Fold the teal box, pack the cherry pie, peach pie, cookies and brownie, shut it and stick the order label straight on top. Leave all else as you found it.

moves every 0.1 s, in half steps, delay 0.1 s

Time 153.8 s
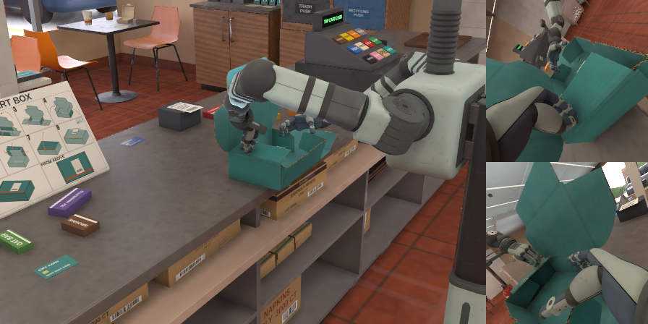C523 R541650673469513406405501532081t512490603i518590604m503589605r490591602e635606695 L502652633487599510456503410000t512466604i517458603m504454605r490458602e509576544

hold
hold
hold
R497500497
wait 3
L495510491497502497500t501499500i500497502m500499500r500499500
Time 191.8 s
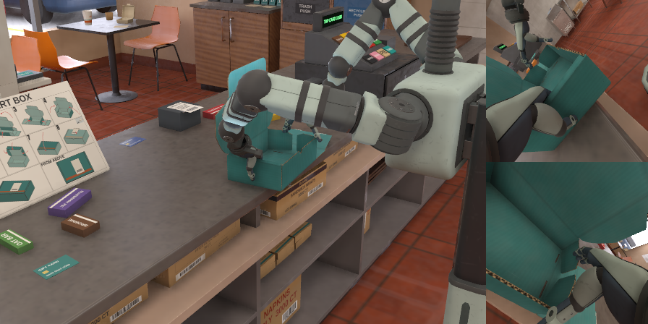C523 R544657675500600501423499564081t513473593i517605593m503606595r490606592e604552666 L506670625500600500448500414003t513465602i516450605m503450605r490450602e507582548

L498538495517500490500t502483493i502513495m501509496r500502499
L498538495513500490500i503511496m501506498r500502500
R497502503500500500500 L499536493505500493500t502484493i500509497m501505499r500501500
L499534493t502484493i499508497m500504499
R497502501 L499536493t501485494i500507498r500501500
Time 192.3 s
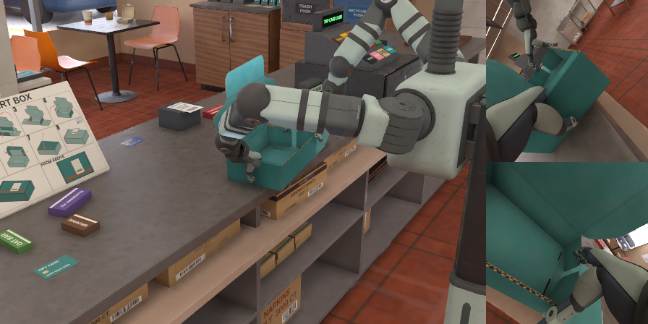C523 R545657675499600502423498564081t513473593i517605593m504606595r489607592e603553666 L506672625506599512448514416004t513468603i517452604m503452604r489451601e506588544

Lm500503499
L499534493t501486495i500506498
Rm499501500 L499536493
Rr500499500
hold
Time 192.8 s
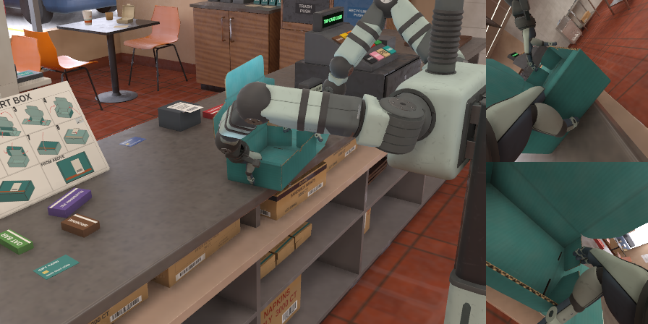C523 R545657675499600502423498564081t513473593i517605593m504606595r489607591e603553666 L506673626506599512448513415005t514470604i518452604m503453604r489452601e506589544

Rr501499500 Lt501486495r500501500
Rm499500499 Li500505498
Rm498500499
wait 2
L499530491499500497500
Rt500501500 L500520489494498500500
Rr502498501 L501510487491498501500
Rm499501500 L503502488490500502500
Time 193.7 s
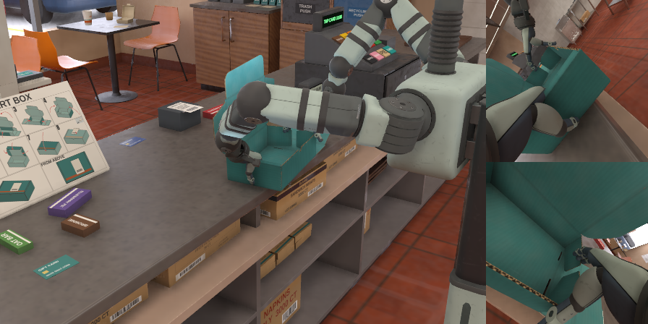C523 R545657675499600502423498564081t513472593i517605593m503606594r489607591e603553666 L506672625505599510448511415005t513469603i518452604m503452604r489452602e506588545

R503498499i500501500r501498501 L505494489492500503500
R504496500t500503502i500499500m500500501r500500501 L505484489492500503500
R506498500i500499501m501499500r499501500 L505482493495500502500
Rt500503502 Lt501488496i499506498
R504500500t500498499i500501500m501500500 Lt500494498i500503499m500502499
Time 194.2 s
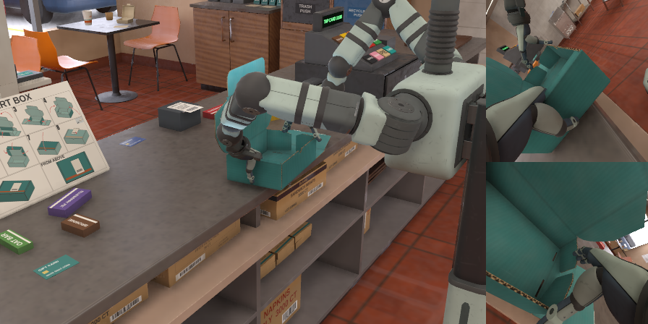C523 R544657676499600502423499564081t513475594i517605593m503606595r490606592e604552666 L506670623502600501448502414005t514469603i518451604m503451605r489452602e507583546

Rm500501500 L502498501t500499500i501500500m500499500r500499500
L502498501t500501500i500499500
Li500499500m500499500
Li500499500m500499500r500499500
Lt500500499i500499500m500498500r500498500
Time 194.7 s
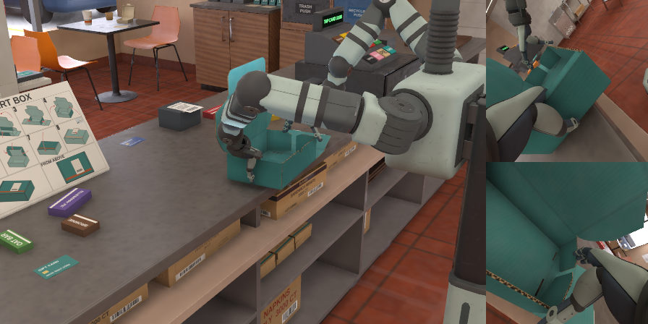C523 R545657676500600501423499564081t512473593i517606593m503606594r490606592e604552666 L506670624502600501448502414009t513472604i518449605m503450605r489450602e507583546

Lt500500499i500498500r500498500
Lt500500499
Li500500499m500499499
Lm500500499
hold
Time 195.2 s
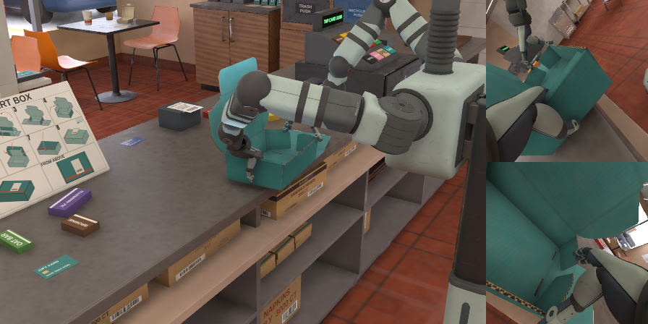C523 R545657676499600501423499564081t512473593i517606593m503606594r490606592e604552666 L506670624502600502448502414014t513474604i518447605m503447605r489448602e507583546

Lt499500500i499498500m501499500r500499500
Lt500495499i499502500m501501500r500502500
Lt501488497i499505499m501503499
Lt501485495i500508498m500505498r501503499
Lt501487496m500504499r501504499
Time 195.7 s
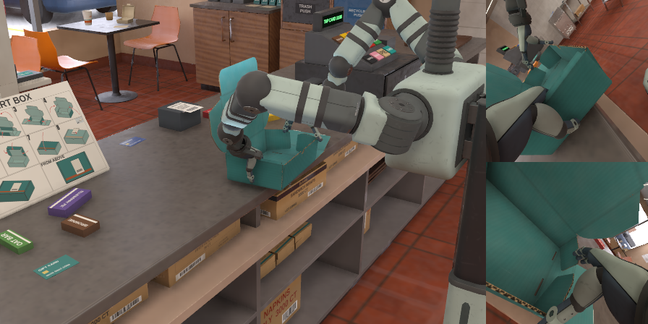C523 R545657676499600501423499564081t512473593i517606593m503606594r490606592e604552666 L506670624502600502448502414010t513470603i517447604m504448604r489449602e507583546

Lt501493498i500505499
Lt500496499i500502500r500502499
Lt500499500i500500501m500500501r500501500
Lt500501500i500499500m500499500
Lt500501500i500499500m500499500r500499500
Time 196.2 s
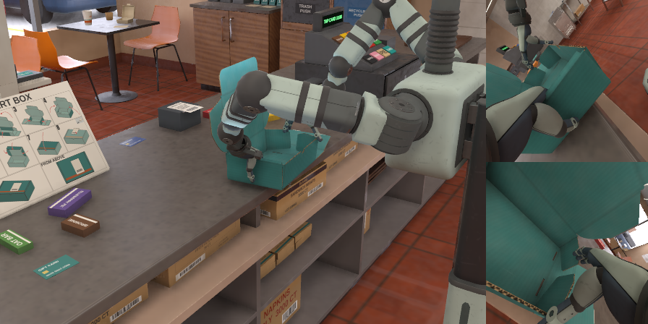C523 R545657676500600501423499564081t512473593i517606593m503606594r490606592e604552666 L506670624502600501448502414009t513470603i518448605m504449605r490450602e507583546

L503498497t500502500i500499500r500501500
L504498495i500499500r500501500
Lt500501500i500499500r500501500
L503498499m500499500
Lt500499500
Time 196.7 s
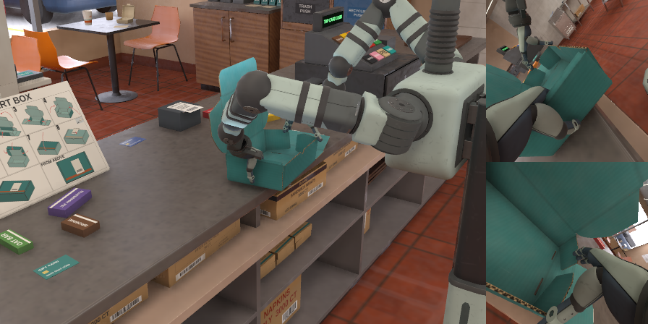C523 R545657676499600501423499564081t512473593i517606593m503606594r490606592e604552666 L507670623502600502448502414015t513474604i518446605m504448605r490449603e507582546

Lt500496499i500501500m500501500r500502499
Lt500493499i500503500m500502500
R499498497504496506500t500497498i500503498m500502498r500503498 Lt500491498i500504499
R495494496511492511500t500498499i500501500m500501500r500501499 Lt500493498
R493492495513494514500t500497497i500503497m500503497r500504497 Lt500496499i500502499m500502499r500501500
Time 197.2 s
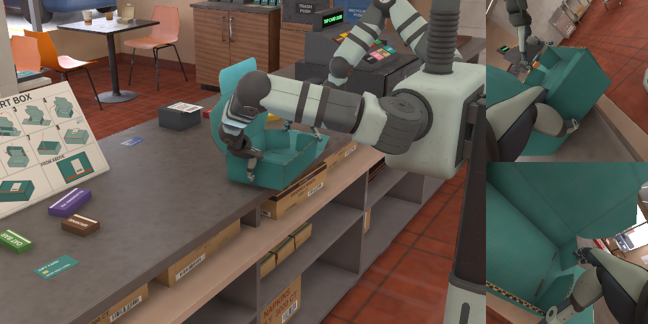C523 R544657676497600503422495562081t512472592i517607593m503607594r489608591e604552666 L507670623502600502448502414011t513471604i518448605m504448605r489450602e507582546

R493490495513496514500t500498497i500503497m500503497r500503497 Lt500499500i499500500m500501500
R494492498509498510500
R492496503t501499498 Lt499500500
R489500506
R490502504497498497500 Lt499500500i501500500
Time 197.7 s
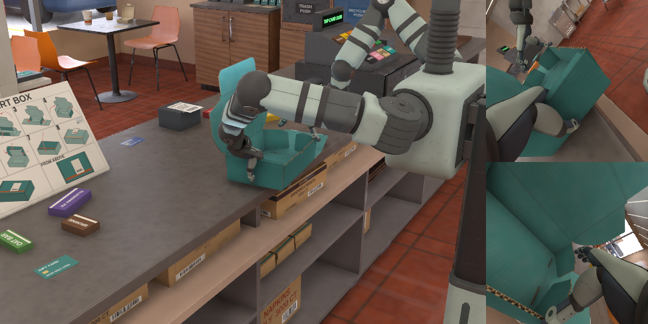C523 R542656676489599511421484559081t513469589i518610590m503610591r489611588e603553665 L507670623502600502448502414012t513473604i517447605m504448605r489450602e507583546

R494504504494498493500
R497506503491500490500 Lt500499500i500499500m499500500
R502508501491502490500
R503506499492500492500t500500501i500499501m500500501
R503504497495500496500t500501502r500498502 Lm501500500
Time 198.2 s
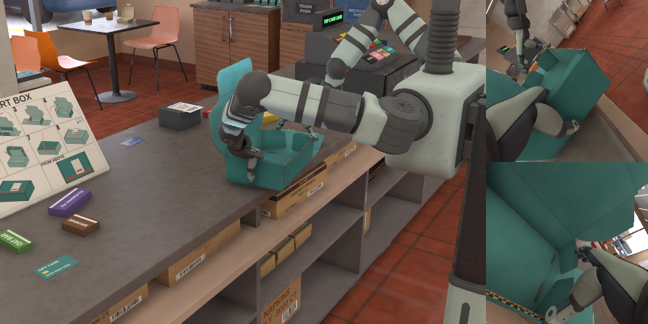C523 R540657677496600505420494560081t513469588i518610589m503611591r489611588e602554666 L507670623502600502448502414015t513475605i517446605m503448605r489450602e507583546

R503502497495498496500t500504504i500497502m500498501r500496504
R503500497497498497500t500505504
R505498498497498497500r500495504
Rt500504503i500498501m500499501
hold
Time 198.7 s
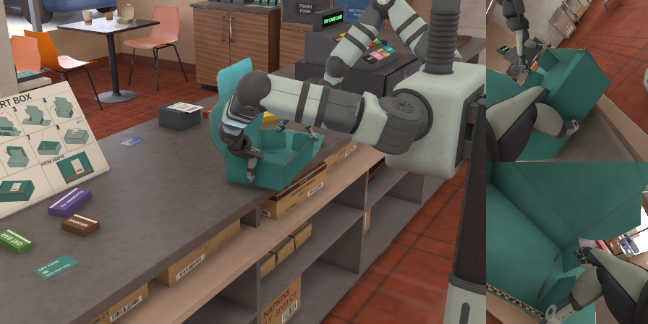C523 R541658676500600501419499559081t513472591i517607591m503609592r489606592e603554667 L507670623502600502448502414015t513475605i517446605m504447605r489450602e507583546

R503500499i500499501m500499501
Rt500502502i500499501r500499501
Rt500503502i500499501m500499501r500499501
Rt500503502i500498501m500498501r500498501
Rt500503502i500498501m500498501r500498501
Rt500503502 L502500496502492501500
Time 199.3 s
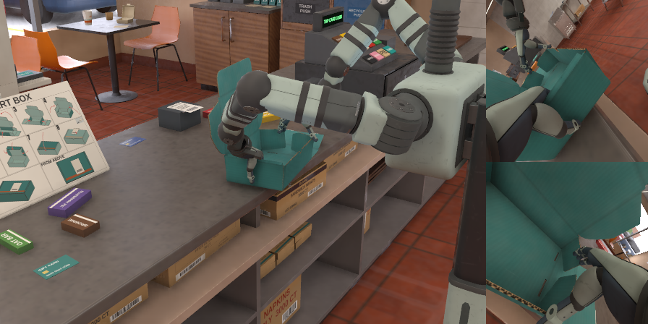C523 R541658676500600501419499559081t513474594i517605593m503607593r490603594e603554667 L507670623502600502448502414015t513475605i517446605m504447605r489450602e507583546

Ri500499501m500499501r500499501 L503500493502480501500
Rm500499501r500499501 L504500491502480501500t501488496i500506498m500504498r500502499
Rt500496498i500502500m500500501r500504497 L503500493502488501500t503474489i500514495m500508497r501505498
Rt500496498 Lt505462479i499521491m500512495r501507497
Lt505466479i499520491m500511495r501507497
